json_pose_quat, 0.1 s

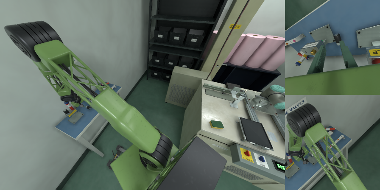R 831 187 107, 21 -27 -94, -26 91 -32, 42. Base. Camera 0 143 877, 52 -45 -72, -65 -76 0
{"arm": {"position": [0.831, 0.187, 0.107], "rotation": [0.084, -0.147, 0.974, -0.150], "gripper": 0.042}, "base": [0.000, 0.000, 0.000]}

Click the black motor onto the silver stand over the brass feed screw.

{"arm": {"position": [0.834, 0.195, 0.082], "rotation": [0.103, -0.208, 0.963, -0.136]}}
